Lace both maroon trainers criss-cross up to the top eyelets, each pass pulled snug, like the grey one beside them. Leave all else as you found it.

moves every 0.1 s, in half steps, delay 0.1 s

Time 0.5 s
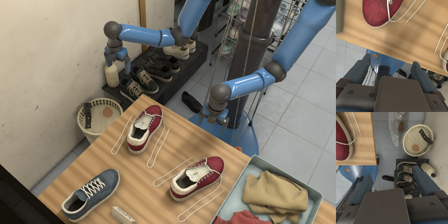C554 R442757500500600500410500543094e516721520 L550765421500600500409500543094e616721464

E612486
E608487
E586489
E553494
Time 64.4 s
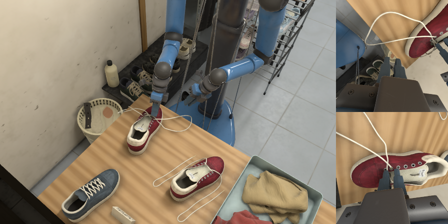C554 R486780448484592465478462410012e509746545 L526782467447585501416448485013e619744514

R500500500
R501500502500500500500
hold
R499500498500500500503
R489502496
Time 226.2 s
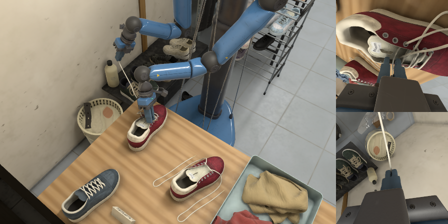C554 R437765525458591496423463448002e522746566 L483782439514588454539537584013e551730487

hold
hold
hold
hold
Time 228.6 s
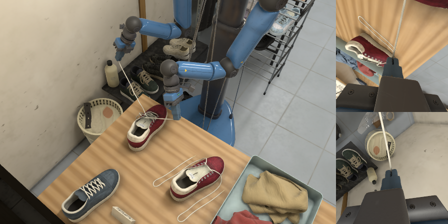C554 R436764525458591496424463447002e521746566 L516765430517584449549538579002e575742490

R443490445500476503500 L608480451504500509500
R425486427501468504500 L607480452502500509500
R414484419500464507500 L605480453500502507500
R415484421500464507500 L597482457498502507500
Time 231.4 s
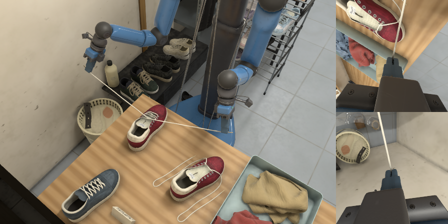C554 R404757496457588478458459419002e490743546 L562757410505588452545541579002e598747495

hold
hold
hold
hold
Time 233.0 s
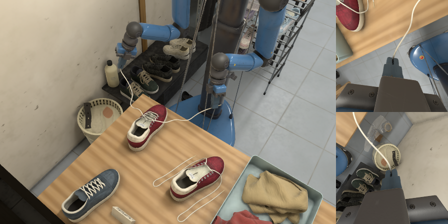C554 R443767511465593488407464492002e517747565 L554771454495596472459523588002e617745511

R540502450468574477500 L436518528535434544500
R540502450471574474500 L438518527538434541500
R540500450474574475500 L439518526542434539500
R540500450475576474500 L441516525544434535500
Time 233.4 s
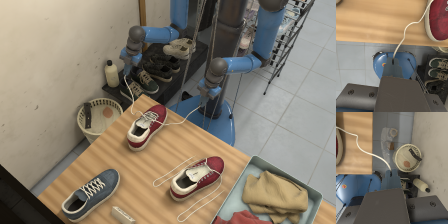C554 R450768501473595484412482544002e515747563 L542775459477597488423489563002e615745511

R540502450477576472500 L445516524544438529500
R539502448480576473500 L453514521542448523500
R534506442481576474500 L465508514530464517500
R527510437480576477500 L479504508517478510500
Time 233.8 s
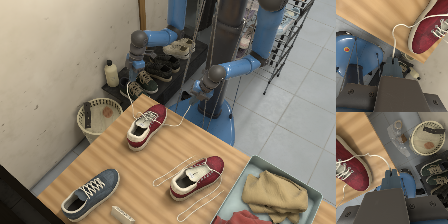C554 R459768490482596481449507586002e511747559 L530778465458591504410458514002e614745511

R520516427478574481500 L491502504508490504500
R511520422478570487500
R500524417474564492500
R493528418472558493500 L500500497500500500500
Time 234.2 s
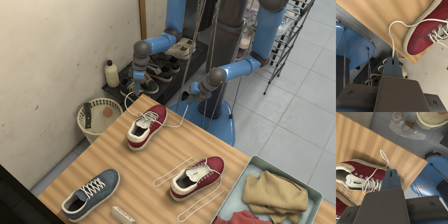C554 R464772474483596476504525597002e508747553 L527779466454588507411454502002e614745511

R489530418471552494500
R487528422472546496500 L500500500
R490522440478536497500
R493514460482524496500
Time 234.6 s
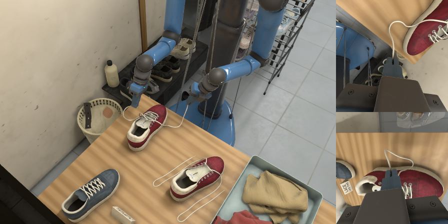C554 R461779454475590465545543578002e506746546 L527779466454588507411454502002e614746511

R496508481490512497500
R498502494
hold
hold
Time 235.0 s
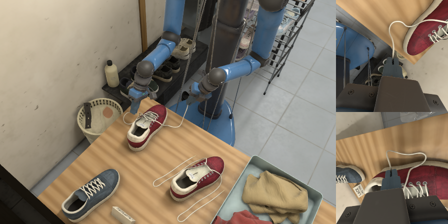C554 R461780450473588462552547572002e506746545 L527779466454588507411454502002e614745511

hold
hold
hold
R500498503508508511500
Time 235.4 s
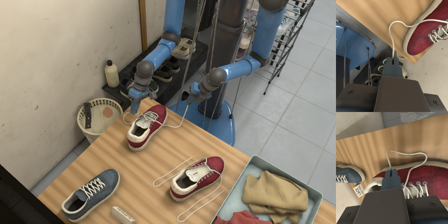C554 R461780450473588462552547572002e506746545 L527779466454588507411454502002e614745511

R501496504514516522500
R502494503518518527500
R502494503519518526500
R502494503518518524500
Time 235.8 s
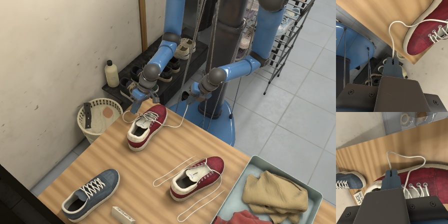C554 R461779451456586475552547571002e507745541 L527779466454588507411454502002e614745511

R501494502516518525500
R503496500518518527500
R503496500516518525500
R504498499511512514500
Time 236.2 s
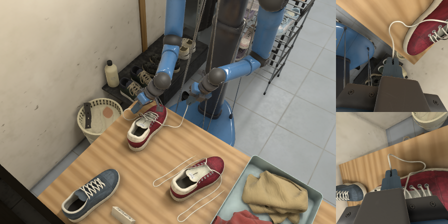C554 R461779451437578494553548570002e509743533 L527779466454588507411454502002e614746511

R505502496
R504504495
R504504495
R505504494499498498500
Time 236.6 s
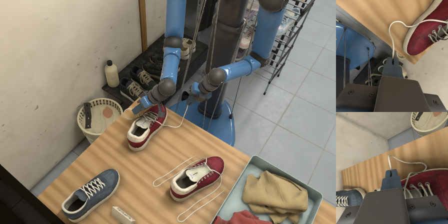C554 R462779451434575498553548570002e509742531 L527779466454588507411454502002e614745511

R507504492498496497500
R507504492493494490500
R505504494490492487500
R506504495493494490500
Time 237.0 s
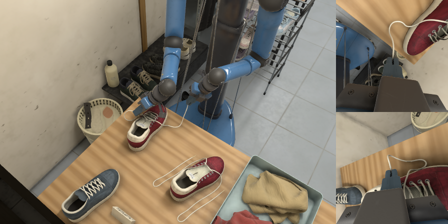C554 R464780449438578493553548570002e509743532 L527779465454588507411454502002e614745511

R508502494
R508502491
R508502491499498498500
R504504495492492489500
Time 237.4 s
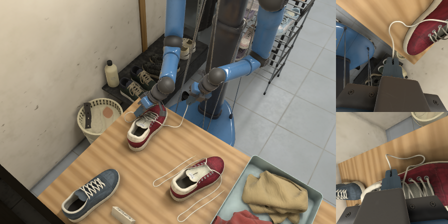C554 R465781448440580490553548570002e509743532 L527779466454588507411454502002e614745511

R499504498486488481500
R497502500489490486500
hold
R500500500
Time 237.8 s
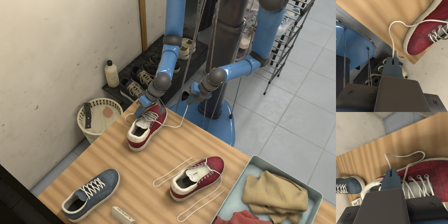C554 R465781447450584480553548570002e508744536 L527779466454588507411454502002e614746511

hold
hold
hold
hold
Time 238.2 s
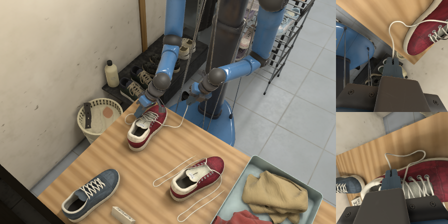C554 R465781447449584481553548570002e508744536 L527779465454588507411454502002e614745511

hold
hold
hold
hold
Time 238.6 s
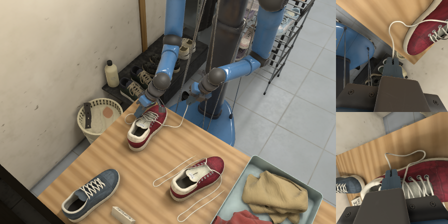C554 R465781447450584481553548570002e508744536 L527779466454588507411454502002e614745511

hold
hold
hold
hold
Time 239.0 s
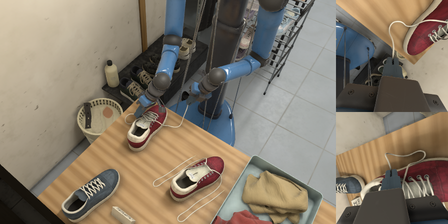C554 R465781447450584481553548570002e508744536 L527779466454588507411454502002e614745511

R500500500500500500510
hold
hold
hold
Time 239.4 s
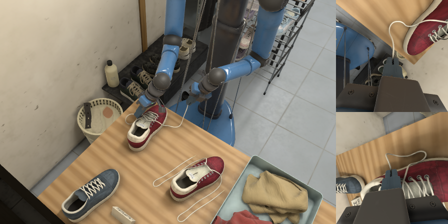C554 R465781447449584481553548570011e508744536 L527779466454588507411454502002e614745511

hold
hold
R504496502
R513480508502498499500
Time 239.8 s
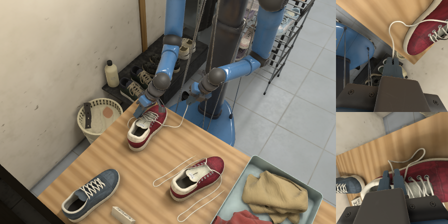C554 R466781447450584481553548570012e508744536 L527779466454588507411454502002e614746511

R519466518506492495500
R511466552519474488500
R498470584530454480500
R491472597528442477500
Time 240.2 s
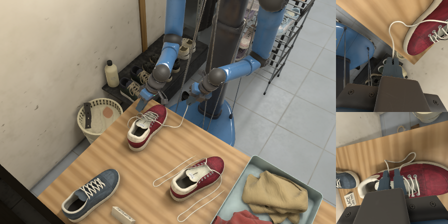C554 R468775455458589483545537581012e508745539 L527779465454588507411454502002e614745511

R490476600522434476500 L496496498500496497500
R492484596516430475500 L486484485500484487500
R497492590509426476500 L476472471500468477500
R503506583500426473500 L461464452500446470500
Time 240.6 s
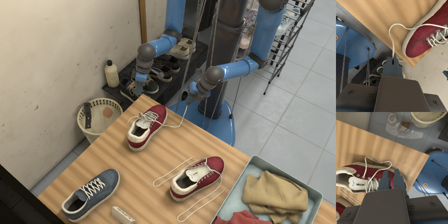C554 R466770479488597480496519598012e508747554 L525776462461592502408462490002e609747506

R508520577493428470500 L447464440497430470500
R513532568480434470500 L437480437493422480500
R517536555471446472500 L436500438488424494500
R513528540474464479500 L435516441485430506500
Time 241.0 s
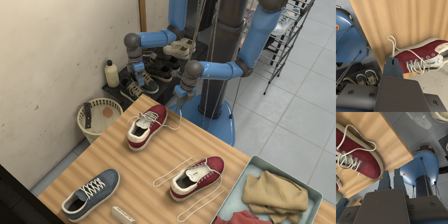C554 R469776493521592469457538582012e514747562 L512772449481596482423474442002e589746494

R511516524482478489500 L437524443482438513500
R506508511 L438530444482446516500
R501502502497498500500 L440532447483452518500
R499500498500500500500 L452526459488464517500
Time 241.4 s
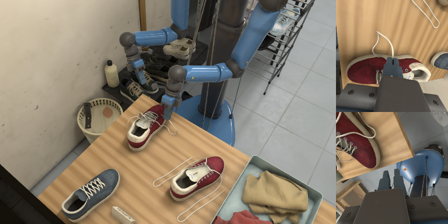C554 R470779497529588463451547574012e516747563 L498778437483591462456459420002e579743491

L467516472491478512500
L486508488495490506500
L498502497
hold
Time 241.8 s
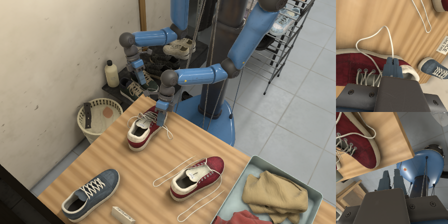C554 R470779497530588463451547574012e516747563 L493780433483588456467453418002e576742490

hold
hold
hold
hold
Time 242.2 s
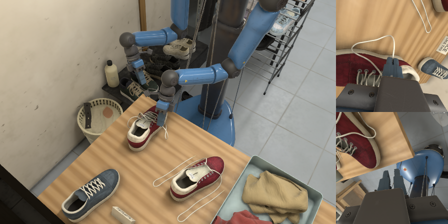C554 R470779497529588463451547574012e516747563 L493780433483588456467453418002e576742490

hold
hold
hold
hold
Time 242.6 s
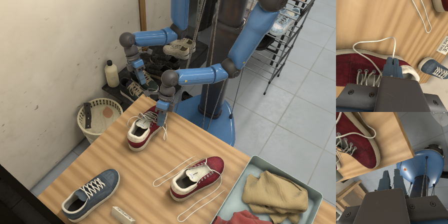C554 R470779497529588463451547574012e516747563 L494780433482588456467453418002e576742490

hold
hold
hold
hold
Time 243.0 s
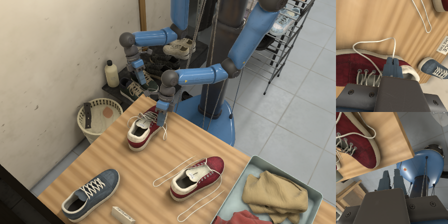C554 R470779497529588463451547574012e516747563 L493780433483588456467453418002e576742490

hold
L500500500496494491500
L501498502493490480500
L501496502491488474500
L501496502489486476500
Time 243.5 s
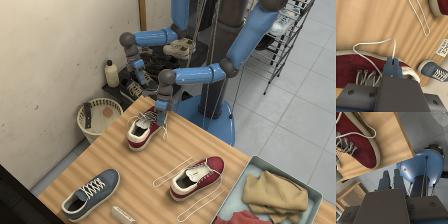C554 R470779497529588463451547574012e516747563 L494780433490588453467453418002e573741489

L501496502490486477500
L501496502492486476500
L501496502492486476500
L498496501490488477500
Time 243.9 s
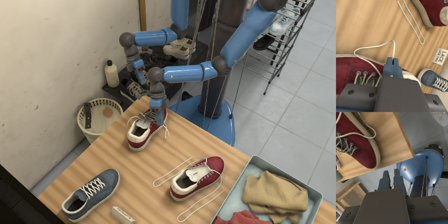C554 R470779497529588463451547574012e516747563 L494779433515583447467453418002e560736488

L496500501
L494504502499498496500
L496506501
L494504499
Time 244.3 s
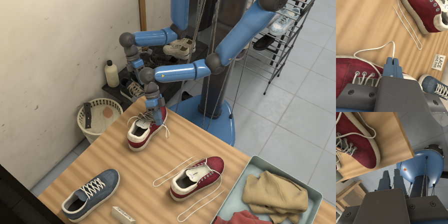C554 R470779497529588463451547574012e516747563 L493779433524580445466453418002e556733488

L493502500
L490500503
L490502503503504508500
L491504502505508514500
